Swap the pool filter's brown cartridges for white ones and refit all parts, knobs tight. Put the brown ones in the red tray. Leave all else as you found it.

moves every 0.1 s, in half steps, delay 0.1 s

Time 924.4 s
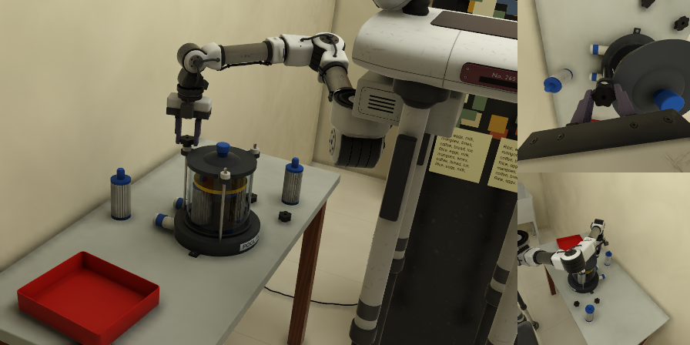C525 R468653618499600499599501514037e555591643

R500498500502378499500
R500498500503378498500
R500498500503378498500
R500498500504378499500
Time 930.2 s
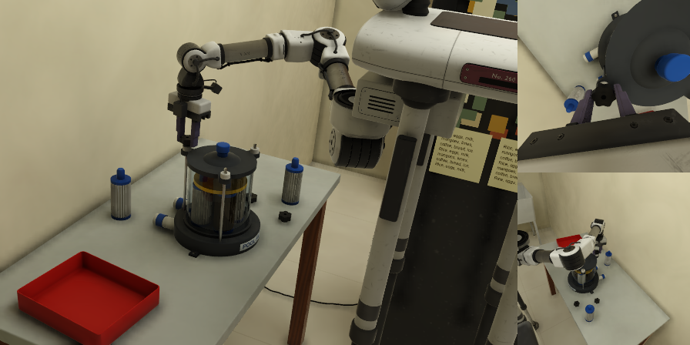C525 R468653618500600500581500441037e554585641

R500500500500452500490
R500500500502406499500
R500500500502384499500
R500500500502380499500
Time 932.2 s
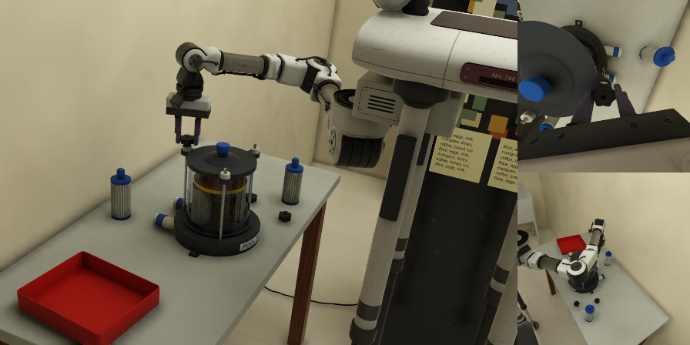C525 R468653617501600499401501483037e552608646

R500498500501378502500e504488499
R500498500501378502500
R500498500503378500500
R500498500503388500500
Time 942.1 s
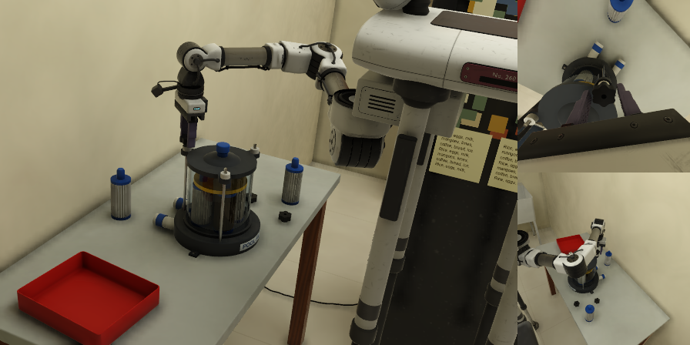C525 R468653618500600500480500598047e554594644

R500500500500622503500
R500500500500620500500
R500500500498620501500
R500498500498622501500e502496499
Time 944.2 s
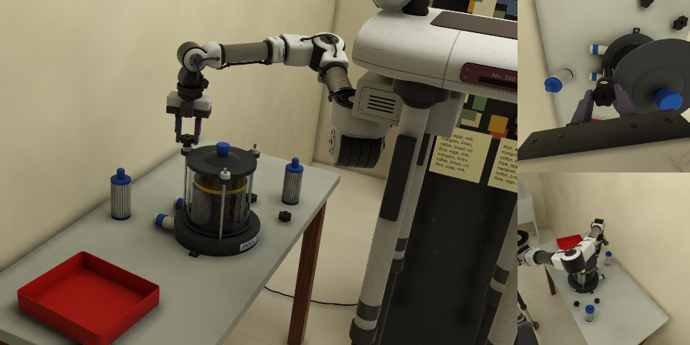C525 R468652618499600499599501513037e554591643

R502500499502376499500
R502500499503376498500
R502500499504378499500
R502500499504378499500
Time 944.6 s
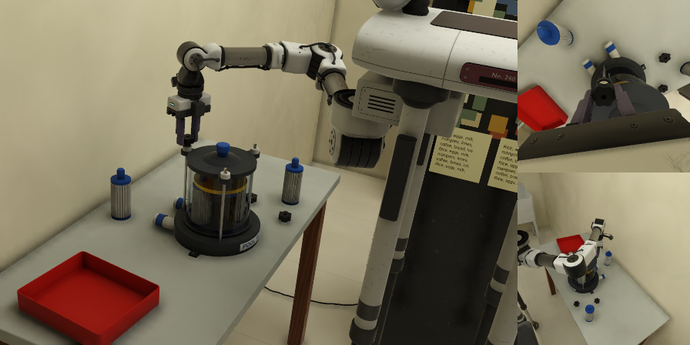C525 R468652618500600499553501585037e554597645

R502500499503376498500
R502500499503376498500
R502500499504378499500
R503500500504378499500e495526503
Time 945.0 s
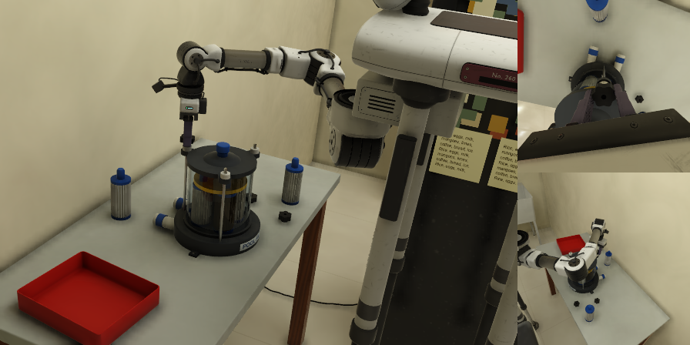C525 R468652617500600498469502595037e553602646

R503500500504376499500
R500500500504376499500
R500500500506376501500
R500500500504378502500
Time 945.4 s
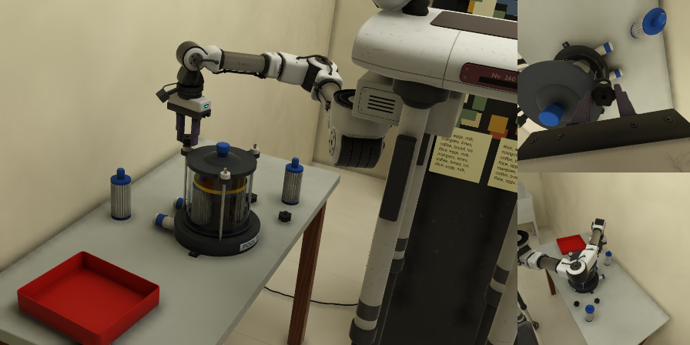C525 R468652617501600498407501537037e552607646

R500500500503378500500
R500500500503378500500e504486499
R500500500503378500500
R500498500503378500500
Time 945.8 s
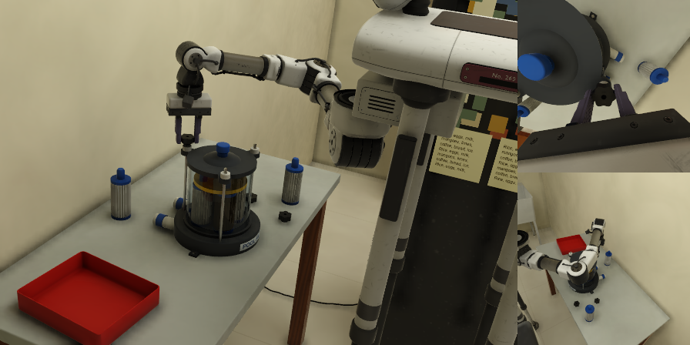C525 R468652618501600500412500452037e552606646

R500498500500378500500
R500496500500380500500
R500496500502406499500
R500498500502452499500
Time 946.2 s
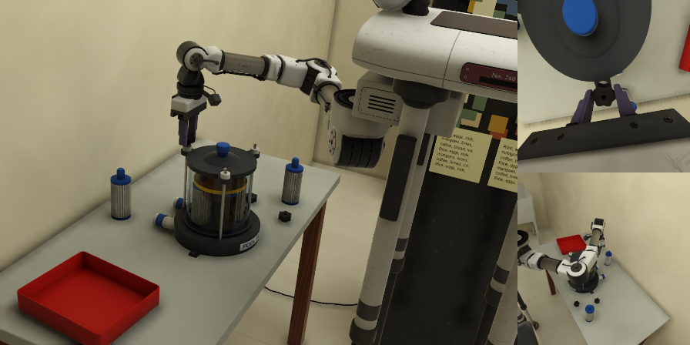C525 R468652617500600499479499402037e552609646

R500500500500486500500
hold
hold
R500484500
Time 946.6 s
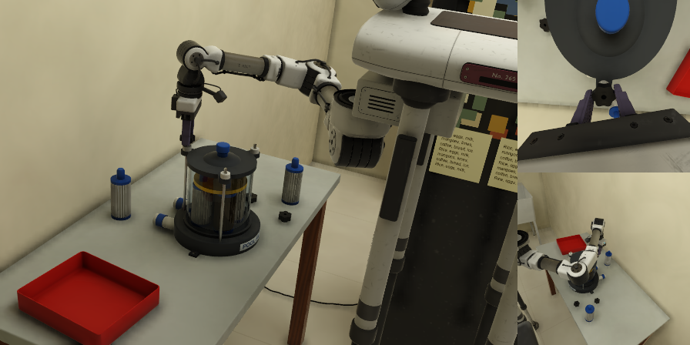C525 R468652617500600500491500400037e552609646

R500472500
R502466503500508500500e502468496
R507472507500518500500e511454495
R516484518500542500500e527452496
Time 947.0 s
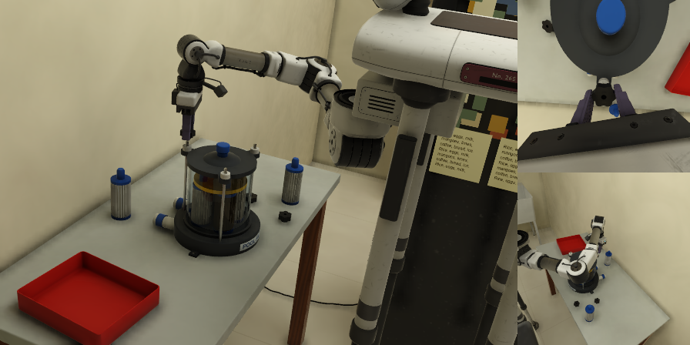C525 R468646618500600500487500401037e553603646

R523494528498568501500
R530500538498592501500
R534500544498604501500
R537500548500610500500
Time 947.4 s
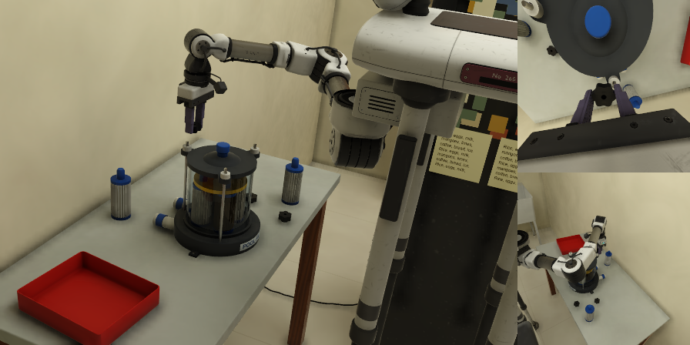C525 R473645624500600500439500421037e561598646

R538500546500612500500
R538504546500612500500
R538510546498612501500
R537532548498614501500e543504499
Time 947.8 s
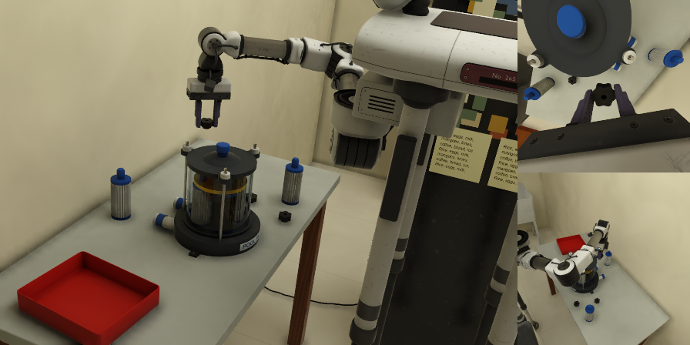C525 R481645634500600500401500489037e571594645

R537558548500614500500e543518501
R537582548500612500500e541528503
R537594548501612502500
R538600546501612502500
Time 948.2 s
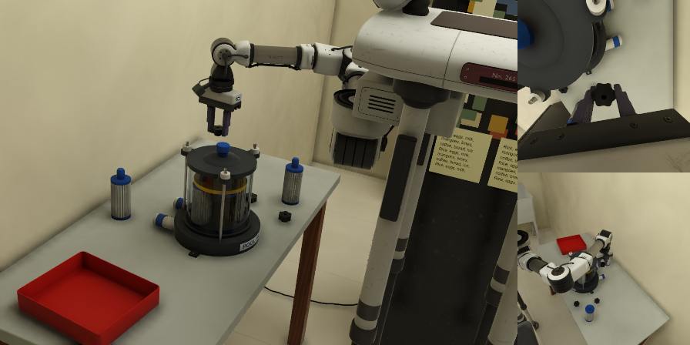C525 R489659644500600500425500566037e580599645

R537602545500610503500
R532602541500598503500
R527602535500580500500
R517600524500554500500
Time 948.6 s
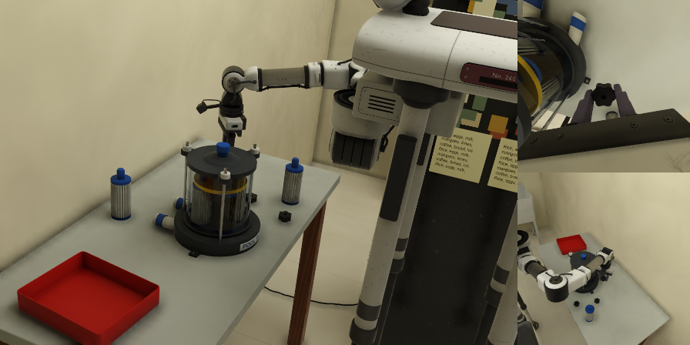C525 R496680653500600500489500599037e585607646

R509600513500530500500
R503600505
R501596502
R500580500
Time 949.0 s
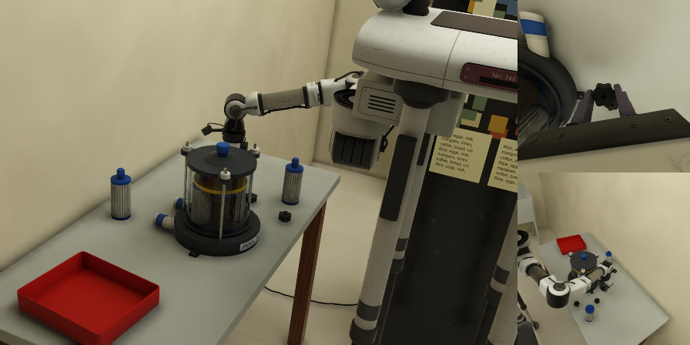C525 R498702655500600499509501600037e583617647

R500560500e493538500
R500538500e497526500
R498522501e497516500
hold
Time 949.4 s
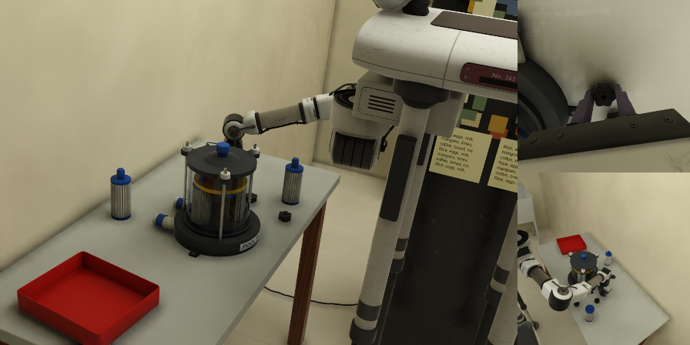C525 R498713655500600500508500600037e582623647

R500504500
hold
hold
R500500500
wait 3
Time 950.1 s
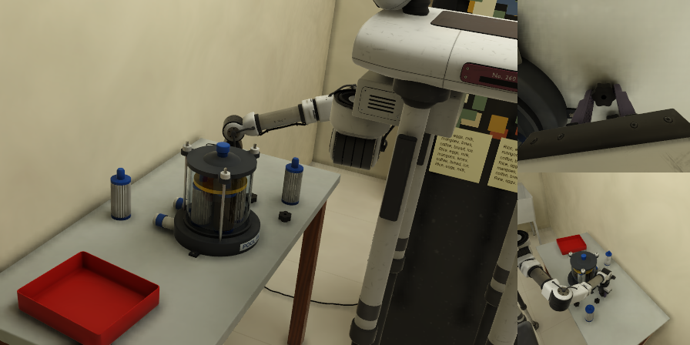C525 R497713655500600500508500600037e582623647

R500500500500500500519
hold
hold
hold
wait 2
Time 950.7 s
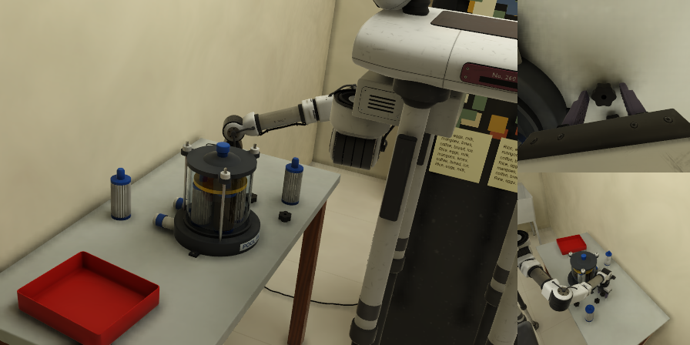C525 R497713655500600500508500600056e582623647

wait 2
R500488500
R502472499
R502444499
R500418500
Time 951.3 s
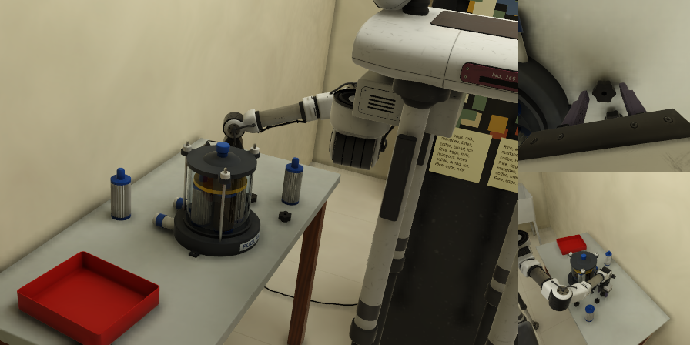C525 R498708655500600500508500600056e583620647

R499404498500502500500
R499402498
R499400498500500500500
R500400500
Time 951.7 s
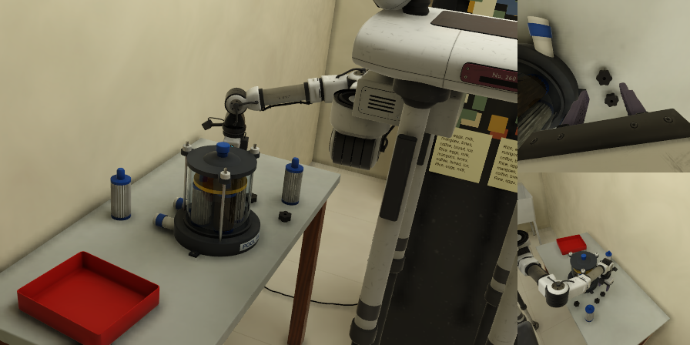C525 R497687655500600500509500600056e585608646

R502400499
R500402497500500500486
R503402490
R509402481e511458487
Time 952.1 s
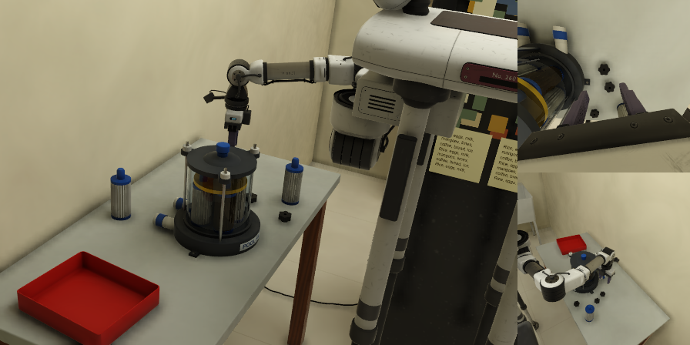C525 R498666654499600500509500600056e587597643

R520406456499500498500
R533416430
R546440406
R552466394
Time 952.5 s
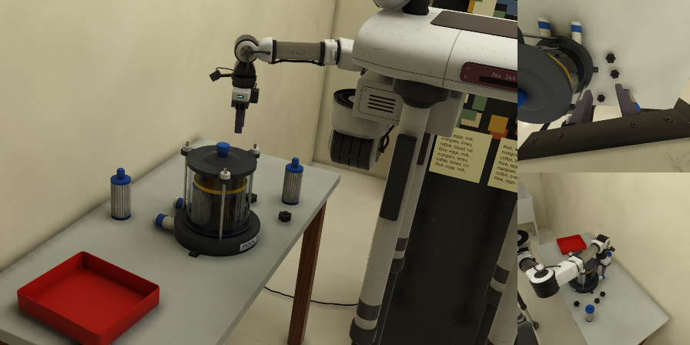C525 R504648641500600500509500600042e595588639

R547488400
R540500418
R525508445
R513514471
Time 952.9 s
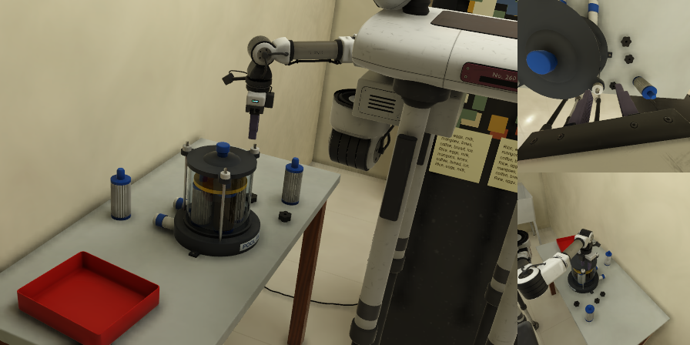C525 R512647624500600501509499600042e602585635

R505532489
R500548497
R500546500
R500532500500500500460
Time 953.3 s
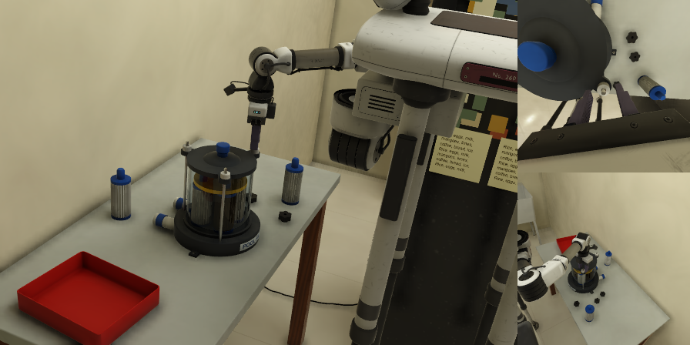C525 R513655623500600500509500600042e602588636

R500516500500500500460
R500504500500500500460
R500500500500500500467
hold
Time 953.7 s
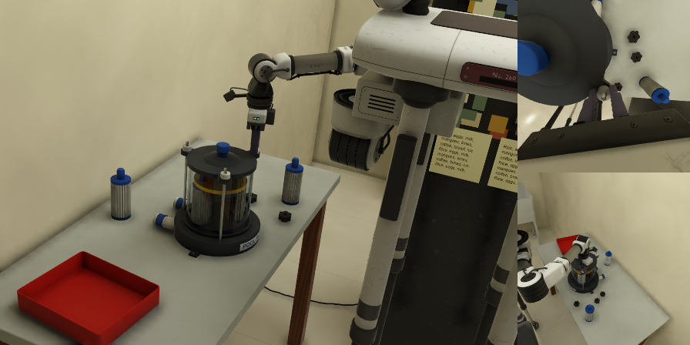C525 R513657623500600500509500600021e602589636

hold
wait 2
R500486500
R500470500
R500454500
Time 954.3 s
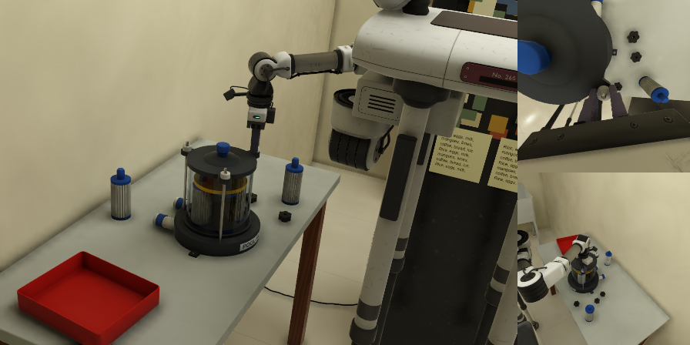C525 R513654623500600500509500600021e602588636

R500450503
R490462514500502500500
R479484530500504500500
R461504552500506500500
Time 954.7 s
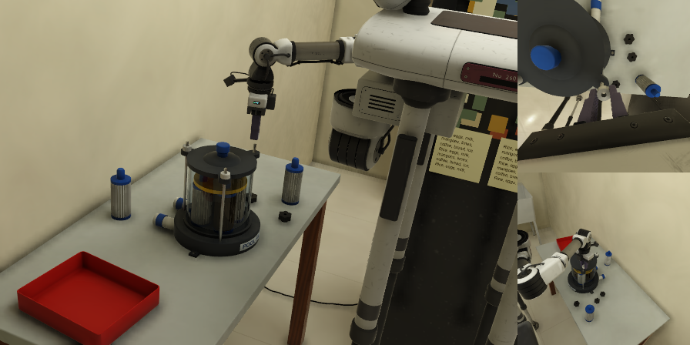C525 R511646626500600500510500599021e601585635

R447518574500508500500
R435544591500510500500
R429570600501512502500
R427588604501512502500
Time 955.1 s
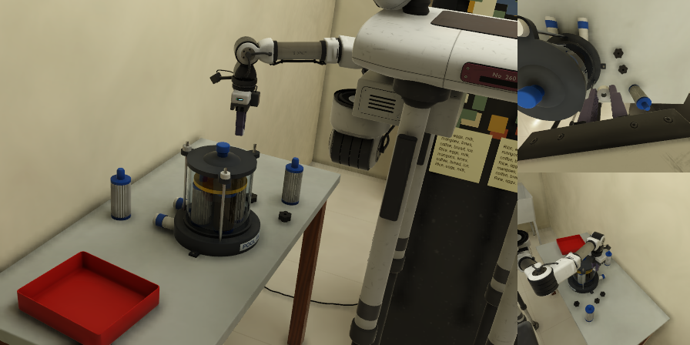C525 R498655643500600499517501599021e588590641

R430594602501512502500
R440598587503510500500
R450598570504508502500
R468598545502506503500
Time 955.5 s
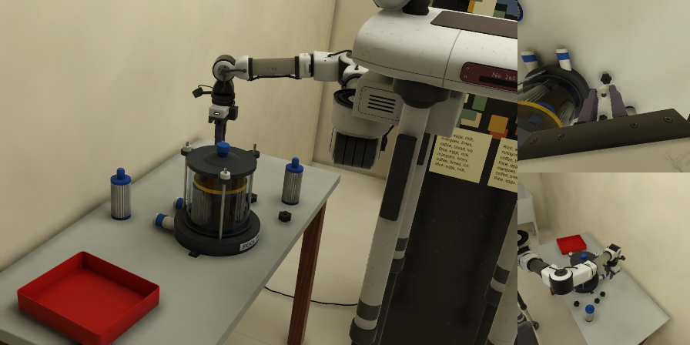C525 R486675661501600499524501597021e574602647

R486600525501504502500
R495600511
R498598504
R497596500
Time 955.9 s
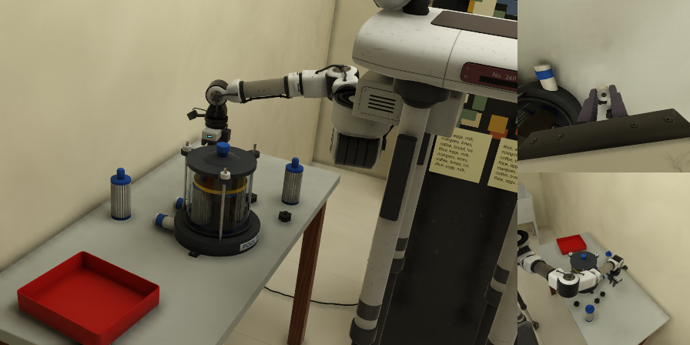C525 R484696664500600499526501597021e569613648

R500592500
R500576500
R500556500
R500534500
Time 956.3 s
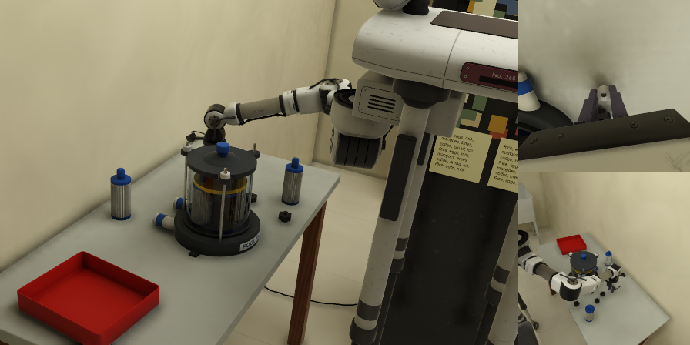C525 R484712664500600500526500597021e567622648

R500520500
hold
hold
R500504500500500500521
hold
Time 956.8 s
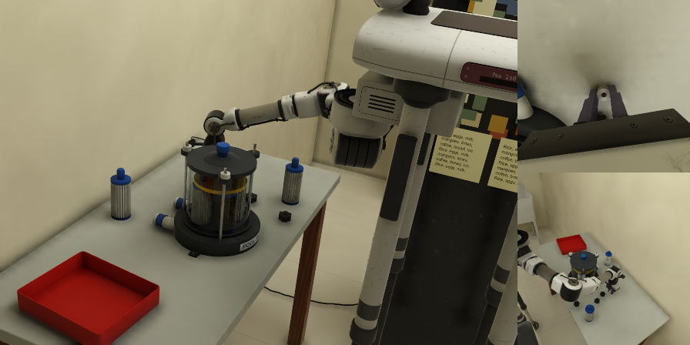C525 R484714664500600500526500597021e567623648

hold
hold
hold
hold
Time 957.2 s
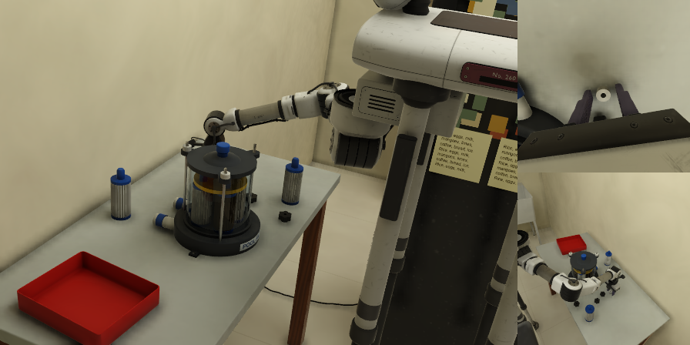C525 R484715664500600500526500597042e567623648

R500500500
hold
R500500500
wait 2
R500486500
R500468500
R500440500e513474501
R500418500
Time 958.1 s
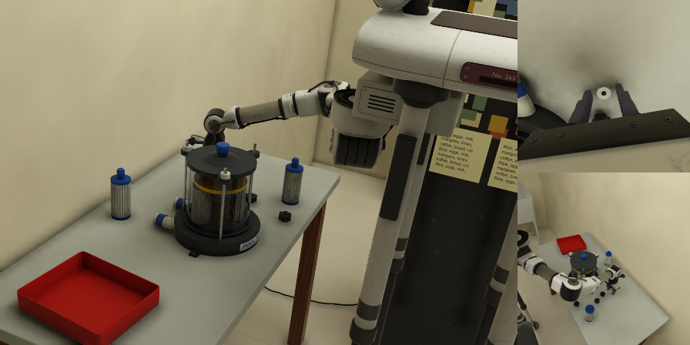C525 R484710664500600500526500597042e568620648

R500404500
R502402499
R500400497
R499400496
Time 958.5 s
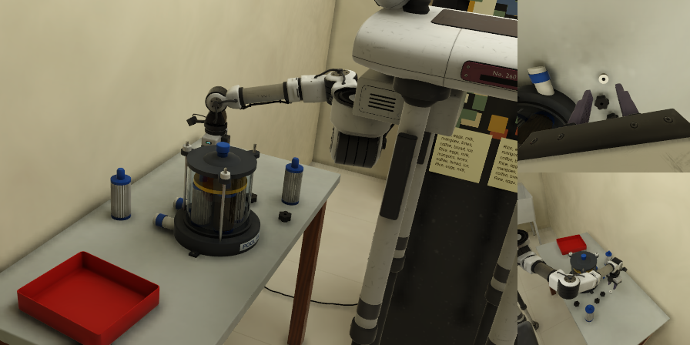C525 R484690664500600500526500597042e571609648

R495402489
R492402479
R483402453
R475402424
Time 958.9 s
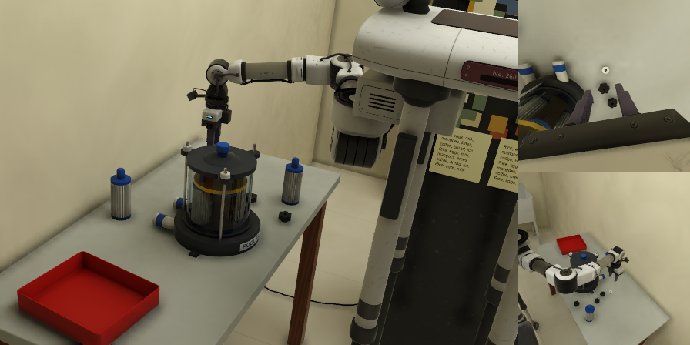C525 R483669661500600500526500597042e571598646

R464404398
R459412384
R457436378
R460462381e451490493
